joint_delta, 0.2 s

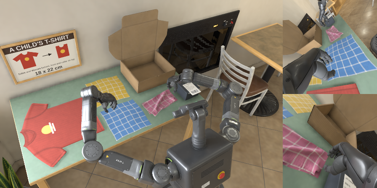R joints 120 51 -81 104 71 -83 47, 609 -227 69, -1 -7 -100, 100 8 -1, 33, tips 15 21 125, 21 69 126, 4 70 125, -12 70 121, -28 73 109. L joints 123 47 -80 71 122 -88 -49, 602 243 122, 0 -1 -100, -19 98 -1, 29, tips 15 -25 124, 21 -69 125, 4 -69 125, -12 -69 122, -27 -71 109. Torso joints 91. Base. Camera -236 574 1157, 59 -38 -71, -51 -86 4

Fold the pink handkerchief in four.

R489503488510480512518493t500507498i500496499m500498499r500499500l500499500 L498490503476505474465501t500501500i500500500m500500500r500499500l499500500
